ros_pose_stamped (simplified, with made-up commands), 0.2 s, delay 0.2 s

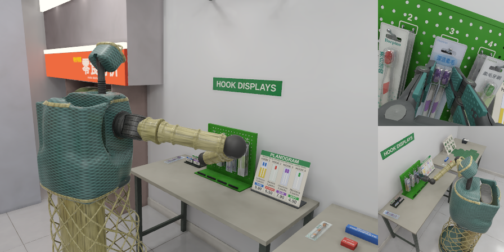R 712 -485 231, 96 -29 3, -29 -96 0, 31. Base. Camera -1027 -1177 798, 85 49 -21, 50 -86 2
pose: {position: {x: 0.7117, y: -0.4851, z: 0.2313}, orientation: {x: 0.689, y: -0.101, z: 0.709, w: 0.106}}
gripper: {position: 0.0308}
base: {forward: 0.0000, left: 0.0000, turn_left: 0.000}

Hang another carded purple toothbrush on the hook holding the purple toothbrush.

pose: {position: {x: 0.7290, y: -0.4905, z: 0.2284}, orientation: {x: 0.690, y: -0.101, z: 0.709, w: 0.106}}
gripper: {position: 0.0275}
